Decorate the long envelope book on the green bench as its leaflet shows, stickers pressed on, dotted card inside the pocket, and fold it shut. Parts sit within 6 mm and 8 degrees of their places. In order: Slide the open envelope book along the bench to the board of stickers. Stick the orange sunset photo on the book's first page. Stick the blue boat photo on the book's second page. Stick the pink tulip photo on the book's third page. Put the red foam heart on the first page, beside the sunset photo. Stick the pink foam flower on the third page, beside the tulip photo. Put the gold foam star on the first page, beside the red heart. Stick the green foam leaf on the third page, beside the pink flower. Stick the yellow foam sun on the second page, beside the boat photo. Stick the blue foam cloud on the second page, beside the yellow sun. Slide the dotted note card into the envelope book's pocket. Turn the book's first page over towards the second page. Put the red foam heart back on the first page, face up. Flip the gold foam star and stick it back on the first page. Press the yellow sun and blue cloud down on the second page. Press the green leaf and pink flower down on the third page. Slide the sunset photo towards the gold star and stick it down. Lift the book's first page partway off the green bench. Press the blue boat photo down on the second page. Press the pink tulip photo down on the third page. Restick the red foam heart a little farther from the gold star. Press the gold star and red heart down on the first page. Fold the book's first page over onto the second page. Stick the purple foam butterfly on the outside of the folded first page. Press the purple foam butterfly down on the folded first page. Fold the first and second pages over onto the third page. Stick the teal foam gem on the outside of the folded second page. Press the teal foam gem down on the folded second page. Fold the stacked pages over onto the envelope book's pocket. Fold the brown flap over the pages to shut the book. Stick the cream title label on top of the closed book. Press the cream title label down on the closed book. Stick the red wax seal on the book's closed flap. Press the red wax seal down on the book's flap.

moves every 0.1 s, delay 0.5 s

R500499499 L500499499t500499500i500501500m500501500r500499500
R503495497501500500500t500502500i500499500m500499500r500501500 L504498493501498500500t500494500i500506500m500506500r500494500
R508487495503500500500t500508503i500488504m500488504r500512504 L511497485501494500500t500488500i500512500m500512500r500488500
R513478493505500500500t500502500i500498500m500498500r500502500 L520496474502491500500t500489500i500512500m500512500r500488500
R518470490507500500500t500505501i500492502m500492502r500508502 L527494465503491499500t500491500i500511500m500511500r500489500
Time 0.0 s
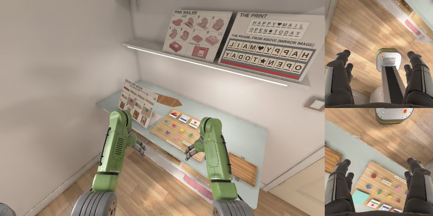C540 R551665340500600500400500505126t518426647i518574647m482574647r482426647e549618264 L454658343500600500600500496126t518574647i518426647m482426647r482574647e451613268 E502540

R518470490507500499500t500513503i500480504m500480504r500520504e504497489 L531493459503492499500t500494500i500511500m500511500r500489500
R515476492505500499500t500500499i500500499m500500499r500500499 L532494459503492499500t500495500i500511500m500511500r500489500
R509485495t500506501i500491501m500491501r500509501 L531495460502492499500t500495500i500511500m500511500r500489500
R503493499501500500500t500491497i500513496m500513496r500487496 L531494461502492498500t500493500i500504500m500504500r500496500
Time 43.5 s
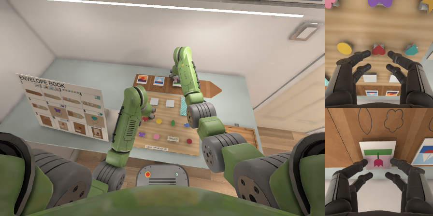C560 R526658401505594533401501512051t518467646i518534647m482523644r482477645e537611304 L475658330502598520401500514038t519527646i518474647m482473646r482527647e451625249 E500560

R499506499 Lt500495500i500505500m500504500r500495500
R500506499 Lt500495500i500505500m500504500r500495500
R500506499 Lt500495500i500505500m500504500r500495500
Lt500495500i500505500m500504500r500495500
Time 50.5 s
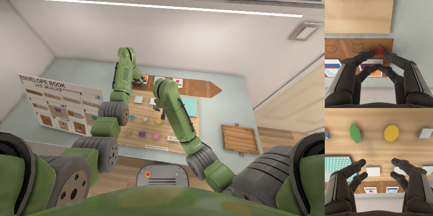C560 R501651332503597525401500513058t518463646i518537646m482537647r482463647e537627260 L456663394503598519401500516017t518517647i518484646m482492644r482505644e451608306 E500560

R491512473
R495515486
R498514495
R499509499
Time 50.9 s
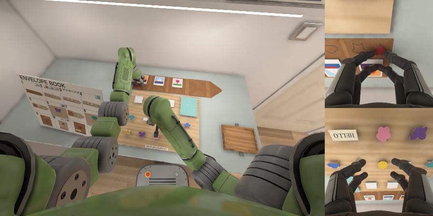C560 R495652314503597522401500513058t518463646i518537646m482537647r482463647e540627252 L456663394503598519401500516017t518517647i518484646m482492644r482505644e451608306 E500560

hold
hold
hold
hold
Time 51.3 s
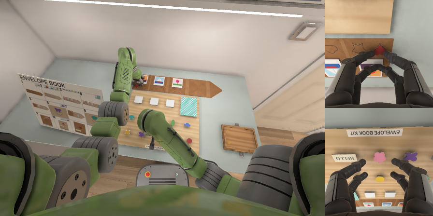C560 R492657304503598520401500513058t518463646i518537646m482537647r482463647e543629248 L456663395503598519401500516017t518517647i518484646m482492644r482505644e451608306 E500560

R501500500
R501501501
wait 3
R499500501t500505500i500495500m500495500r500505500 L500502498t500493497i500510496m500502499r500498499
R499500502500501501500 L500496498t500499499i500503499m500495501r500507501
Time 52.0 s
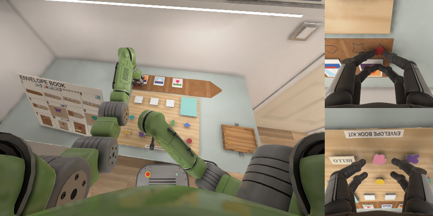C560 R492658304503598520401500513058t518463646i518537646m482537647r482463647e544630248 L456663394503598519401500516017t518517647i518484646m482492644r482505644e451608306 E500560

Rt500505500i500495500m500495500r500505500 L500486498t500505500i500495500m500487503r500516503
R500499500500500500500t500505500i500495500m500495500r500505500 L500475496t500507500i500492500m500485502r500519502
R500499498i500495500m500495500r500505500 L499473481499499500500t500508500i500491500
Rt500504500i500495500m500495500r500505500 L498478464497499500500t500504500i500495500
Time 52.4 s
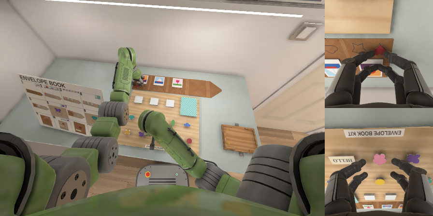C560 R492658304503598520401500513057t518464646i518536646m482536647r482464647e543630248 L456663394503598519401500516017t518517647i518484646m482492644r482505644e451608306 E500560

Rt500505500i500495500m500495500r500505500 L498487452496500501500
Ri500495500m500495500r500506500 L497495446495500501500
Rt500504500i500495500m500495500r500505500 L497499444493500500500
Rt500504500i500495500m500495500r500505500 L498500445492500500500
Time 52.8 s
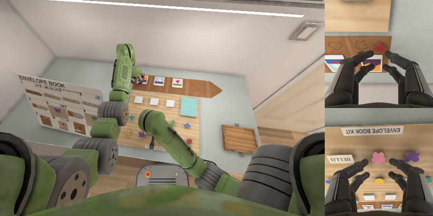C560 R491658304503598519401500514046t518470646i518531646m482531647r482469647e543630247 L456656392503598519401500516027t518522647i518479646m482480646r482520646e452607304 E500560

Rt500504500i500495500m500495500r500505500 L498500445491499501500
Rt500504500i500495500m500495500r500505500 L498499445491499501500
Rt500504500i500495500m500495500r500505500 L498499444491500501500
Rt500504500i500495500m500495500r500506500 L497499444491500501500
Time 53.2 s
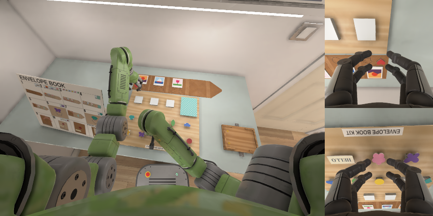C560 R491658304503598519401500514034t518475646i518525646m482525647r482475647e543630248 L455651372502599515401500515033t518525647i518476646m482476646r482525646e451613292 E500560

Rt500504500i500495500m500495500r500506500 L497500444e498491454
Rt500504500i500495500m500495500r500506500 L497501443499500500500e498498446
Rt500504500i500499500m500495500r500505500 L497503442504500500500e498508437
Rt500504501m500495500 L498506443507499500500
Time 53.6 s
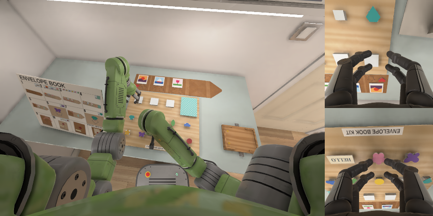C560 R491658305503598519401500514023t518481646i518519647m482518647r482482647e543630248 L454651346501600503401501515033t518525647i518476646m482476646r482525646e450614271 E500560

Rt500503499i500494498m500496498r500504498 L499509453507499500500
Rt500506497i500489496m500493496r500508496 L499513466505500500500
Ri500487495m500493496r500508495 L499517481
Rr500506497 L500516493
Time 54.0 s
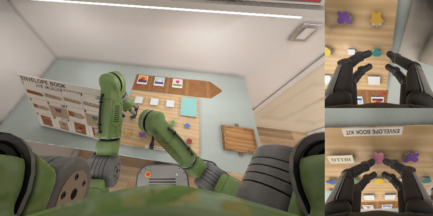C560 R491658305502598519401500514017t518484647i518517647m482513647r482488647e543630248 L452651323501600503401501514033t518525647i518476646m482476646r482525646e450615248 E500560

L501509499
Ri500488496 L501503500
hold
Re501497499
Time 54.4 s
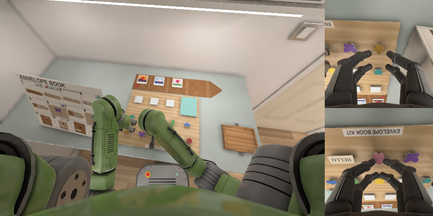C560 R491658305502598519401500514017t518485647i518517647m482507644r482494644e543630249 L452656308501599512401500514033t518525647i518476646m482476646r482525646e449621229 E500560

R501499500 L500500499
R501498500
R500497500
R500495500
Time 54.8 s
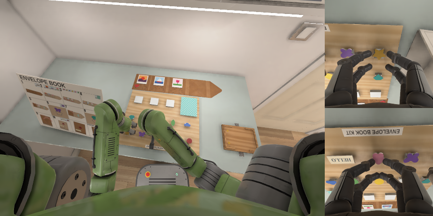C560 R491658305503598519401500514017t518484647i518517647m482507644r482494644e543630248 L452658308501599511401500514033t518525647i518476646m482476646r482525646e449622229 E500560

R501488504
R504481511
R510485528
R515494544
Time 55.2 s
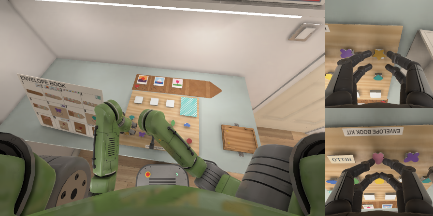C560 R492658305503598519401500514017t518484647i518516647m482507644r482494644e543630248 L452659308501599511401500514033t518525647i518476646m482476646r482525646e449622229 E500560

R518499553
R518500555
R518499554
R518499553
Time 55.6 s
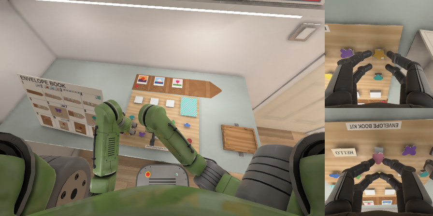C560 R493653309502598519401500514017t518484647i518516647m482507644r482494644e542627250 L452659308501599511401500514033t518525647i518476646m482476646r482525646e449622229 E500560

R518499554
R518499554
R518498553
R518499553
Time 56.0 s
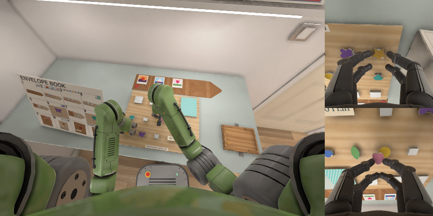C560 R500653331503598519401500514017t518484647i518516647m482507644r482494644e537626260 L452659308501599511401500514033t518525647i518476646m482476646r482525646e449622228 E500560

R518499553
R518499553
R516502547
R513507538
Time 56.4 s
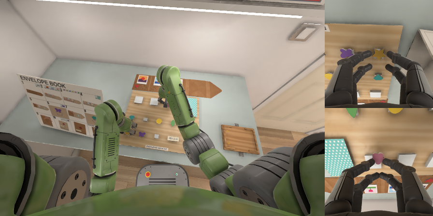C560 R507653354503598518401500514017t518484647i518516647m482507644r482494644e534623276 L452659308501599511401500514033t518525647i518476646m482476646r482525646e449622228 E500560

R507515522
R503518509
R500513502
Re501490495
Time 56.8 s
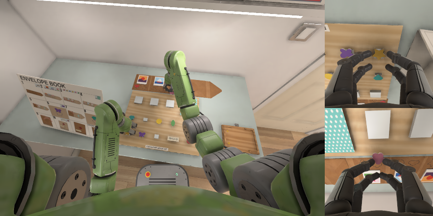C560 R516653378503598518401500514017t518484647i518516647m482507644r482494644e533615296 L452659308501599511401500514033t518525647i518476646m482476646r482525646e449622228 E500560

R500500499t500505498i500492497m500499500r500501500
Rt500504499i500494498m500501501r500499501e502491496
hold
hold
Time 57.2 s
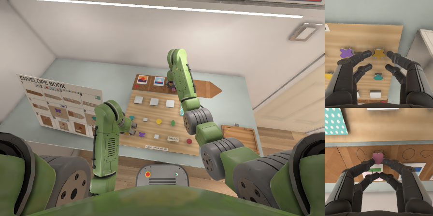C560 R518659385503598519401500514017t518484647i518516647m482507644r482494644e534614300 L452659308501599511401500514033t518525647i518476646m482476646r482525646e449622228 E500560

hold
hold
hold
R500499498
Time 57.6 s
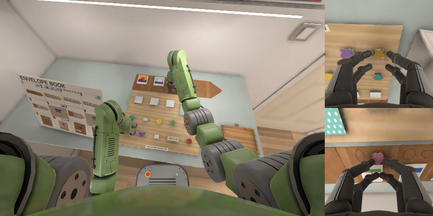C560 R518660385503598519401500514017t518484647i518516647m482508645r482493645e534613299 L452659308501599511401500514033t518525647i518476646m482476646r482525646e449622228 E500560

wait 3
R500503499 L500500499501500500500t500495500i500504500m500504500r500496500
R499507499
R498508499 L500500498501500500500t500495500i500504500m500504500
R499507500 Lt500495500i500504500m500504500r500496500
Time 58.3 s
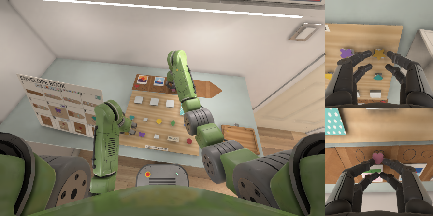C560 R517660385503598519401500514017t518484647i518516647m482508645r482493645e534613299 L452659308501599511401500514033t518525647i518476646m482476646r482525646e449622228 E500560

R500506499 L500500499t500495500i500504500m500504500r500496500
R501506499 Lt500495500i500504500m500504500
Lt500495500i500504500m500504500r500496500
Lt500495500i500504500m500504500r500496500
R501505499t500505498i500492498m500498499r500502499 Lt500495500i500504500m500504500r500496500
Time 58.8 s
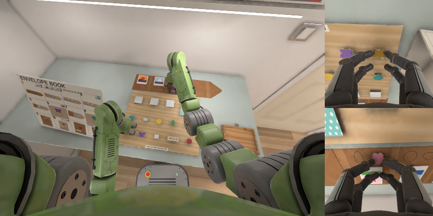C560 R517662385503598519401500514017t518484647i518516647m482508645r482493645e534614299 L451659307501599512401500514024t518520647i518480646m482480646r482521646e449623227 E500560

Rt500506497i500491497m500497498r500503498 Lt500495500i500504500m500504500r500496500
Rt500507497i500490497m500496498r500504498 Lt500495500i500504500m500504500r500496500
Ri500489496m500496498r500505498 Lt500497500i500502500m500504500r500496500
Lt500500499i500500499m500504501r500496501
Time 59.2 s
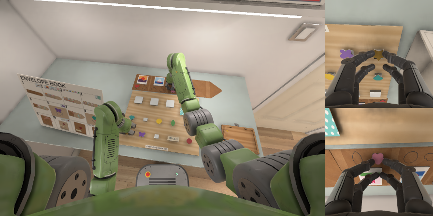C560 R517663385503598520401500514017t518484647i518516647m482508645r482493645e534614299 L451659308501599512401500514014t518514647i518484646m482484646r482517646e449623228 E500560

Lt500500499i500500499m500504500r500496500
Lm500505500r500495500
L501499500m500502500r500497500
Lt500496499i500505499m500505498r500495498
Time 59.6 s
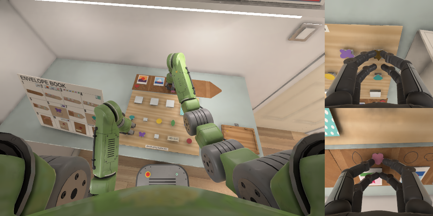C560 R517663385503598519401500514017t518483646i518516646m482507644r482494644e534614300 L451659308501599512401499514007t518509647i518487647m482488646r482513646e449623228 E500560

L501498500t500493497i500510496m500510495r500491495
L500497499i500508497m500508496r500493496
L500495500t500495498i500506498m500506497
L501488504499500500500t500497499i500504499m500503499r500497499
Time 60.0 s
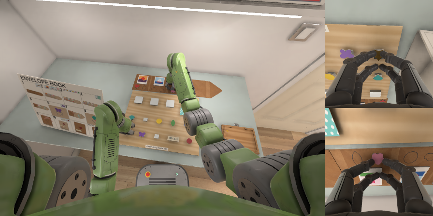C560 R517663385503598519401500514017t518483646i518516646m482507644r482495644e534614300 L451659308501599512401499514007t518509647i518487646m482493647r482508647e449623228 E500560

L503482511498500500500
L506485528494500500500
L509491545490500501500i500504498m500504498
L511494554492500501500
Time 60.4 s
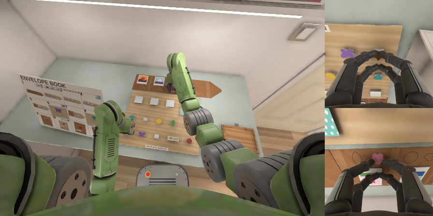C560 R517663385503598519401500514017t518483646i518516646m482507644r482495644e534614300 L452659308501599512401500514005t518509647i518487646m482494646r482506646e449623228 E500560

L512497556496500500500t500496498i500505498m500505498r500496498
L511499555501500500500t500495498i500506498r500495498e505493553
L511500554504500500500i500507497m500507497r500494497e505496547
Re501498498 L511500554506500500500t500494497i500509496m500508496r500493496
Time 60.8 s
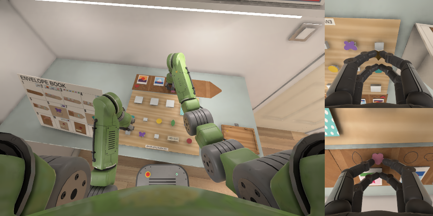C560 R517663386503598520401500514017t518483646i518516646m482507644r482495644e534614300 L453653314501600508401500514006t518509647i518487647m482494646r482507646e449619237 E500560

L511500555506500499500t500493497r500492496
L511500556506500499500m500508496
L511502555505500500500
L511500555505500500500
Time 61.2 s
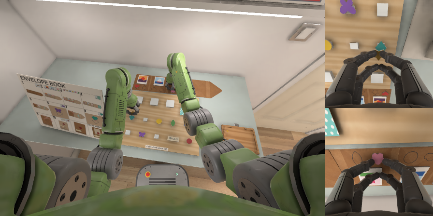C560 R517663385503598519401500514017t518483646i518516646m482507644r482495644e534614299 L457652336500600499401500514006t518509647i518487646m482494646r482507646e451613264 E500560

L512500554505499499500
L510504548
L508508540504500499500
L506515525
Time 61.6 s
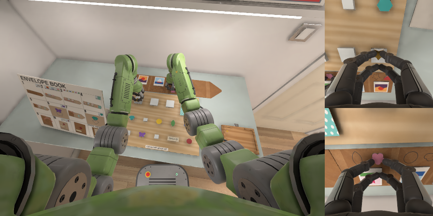C560 R517664385503598519401500514017t518483646i518516646m482507644r482495644e534613299 L462653363500600505401500514006t518509647i518487646m482495646r482507645e454610288 E500560

L503520512503500500500
L501515503
L501506500
Lt500494497i500508497m500506497r500494497
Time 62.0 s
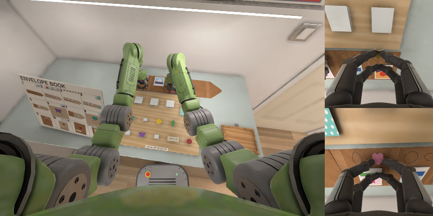C560 R517664385503598519401500514017t518483646i518516646m482507644r482495644e534613299 L466654382501600508401500513006t518509647i518487646m482495646r482507645e456605302 E500560

Lt500497499i500505499m500503499r500497499
R501504498 L500500500501500500500
R501501498t500505498i500492497m500500499r500500499 L499504499501498500500
R501496498t500500499i500499499m500507501r500492501 L499507498500496500500i500504498
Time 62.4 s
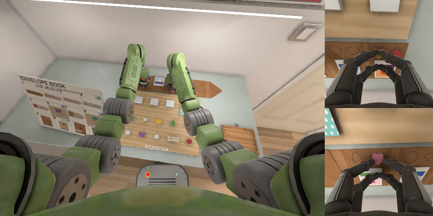C560 R517664385503598519401500514017t518483646i518516646m482507644r482495644e534613298 L467660389501599510401499513006t518509647i518487646m482495646r482507645e457605306 E500560

R501486498t500496500i500504500m500513502r500486502 L500508498500497500500
R500475497t500496500i500506500r500486502 L500506498
R500474483m500508502 L500506497
R499478466r500496501 L500506498
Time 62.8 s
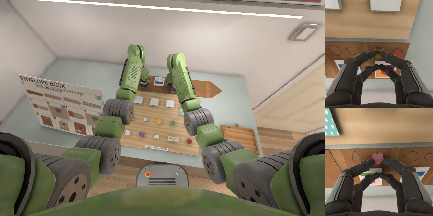C560 R517664385503598519401500514017t518483646i518516646m482507644r482495644e534613298 L467660389501599511401499513006t518509647i518487647m482494646r482507646e457605306 E500560

R498487452i500501500 L500507498t500496498i500505498m500504498r500495498
R498495447 Lt500495498i500506498m500505498
R497501445 Li500507498m500506497r500493497
R497501445 Lt500494497i500508498m500507497
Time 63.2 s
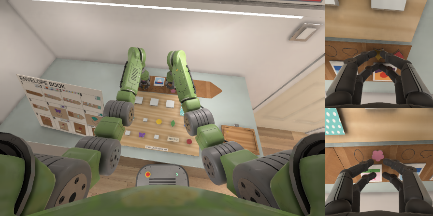C560 R517658384503598520401500514022t518480646i518518646m482517646r482483646e534612298 L467664388500599511400499510006t518509647i518487646m482494646r482507646e457607304 E500560

R497501445 Lt500493497i500509497m500508496r500492497
R498501445
R498501444
R497502445
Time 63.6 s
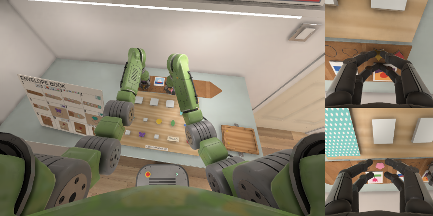C560 R516652367502598521401499514027t518479646i518521646m482521647r482479647e536618285 L467664389500599512400499510006t518509647i518487645m482494646r482507646e457607306 E500560

R498506455
R499511467499501500500
R499515481
R499516493
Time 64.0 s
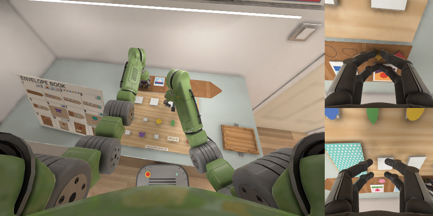C560 R515652343502598521401499514027t518479646i518521646m482521647r482479647e539623265 L467664390501599512400499510006t518509646i518487645m482495646r482507646e457607306 E500560

R499511499
R500504500
hold
hold
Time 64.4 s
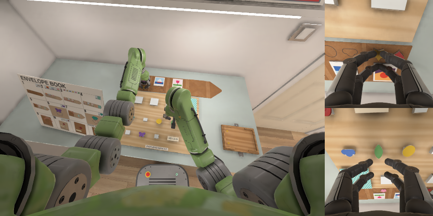C560 R514654325502598521401499514027t518479646i518521646m482521647r482479647e545626250 L467664390501599512400499510006t518509646i518487645m482495646r482507646e457607306 E500560

hold
hold
R499500500
R499500501
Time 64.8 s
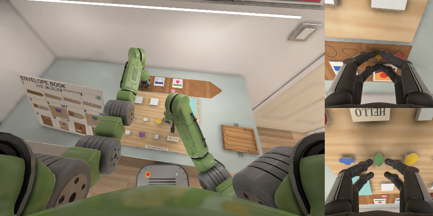C560 R514659323502598520401499515027t518479646i518521646m482521647r482479647e546628248 L467664390501599512400499510006t518509646i518487645m482495646r482507646e457607306 E500560

hold
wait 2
R500502501499499500500t500504500i500496500m500495500r500505500 L499502498t500494498i500508498m500506497r500494497
R500503502499498499500 L499497498t500503499i500500499m500496499r500503499
Rt500504500i500496500m500495500r500505500 L500489498t500513500i500491501m500484501r500515501
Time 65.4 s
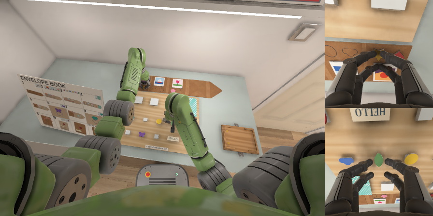C560 R514659323502598520401499515027t518479646i518521646m482521647r482479647e546628248 L467664390500599512400499510006t518509646i518487645m482495646r482507646e457607306 E500560

Rt500504500i500496500m500494500r500506500 L500480498t500516500i500487501m500480501r500519501
Rt500504500i500496500m500495500r500505500 L500484498i500487501
Rt500504500i500496500m500494500r500506500 L500494498t500506500
Rt500505500i500496500m500494500r500506500 Li500497500
Rt500499500i500501500m500494500r500506500
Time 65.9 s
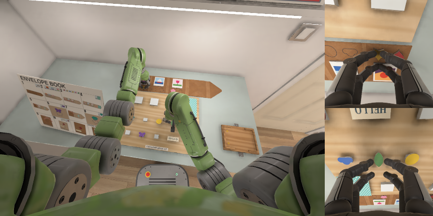C560 R514660323503598519401500513021t518482646i518519646m482518647r482482647e545628249 L467664389500599511400499510006t518510646i518487646m482494645r482507645e457607305 E500560

Ri500501500m500494500r500506500
Rt500503499i500495499m500496498r500504498 L500499499
Rt500507498i500490497m500492496r500508496
hold
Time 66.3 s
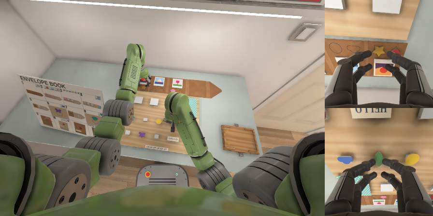C560 R514659323503598519401500513013t518486646i518515646m482512647r482488647e545628249 L467658389500599512400499510034t518525646i518475646m482475646r482525646e457606305 E500560

Rt500506498i500491497m500491496r500509496
hold
hold
R501500499
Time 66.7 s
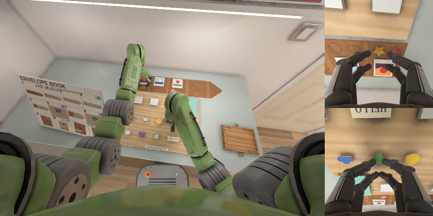C560 R514660323503598519401500513012t518487646i518515646m482507647r482493647e545628248 L467659389500599511400499510036t518526646i518474646m482474646r482526646e457605305 E500560

R501499499
hold
R500497499t500504498i500492497m500493496r500507496
R500495500t500502499i500495498m500496498r500504498 L501497497
R501487504i500496498m500497498r500503498 L506489486
R503482511 L511482472501500500500
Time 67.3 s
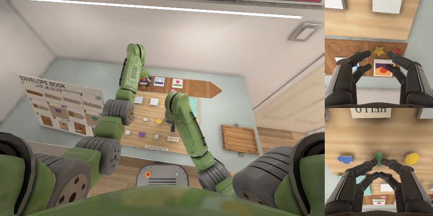C560 R514659323503598519401500513007t518490646i518513646m482506646r482494646e545628249 L467659389500599511400499510036t518526646i518474646m482474646r482526646e457605305 E500560

R508485528 L516485460502500499500
R513493544 L520494453502501499500
R515498554 L521500451501501500500
R515499556i500495498m500495498r500505498 L522501451501501500500
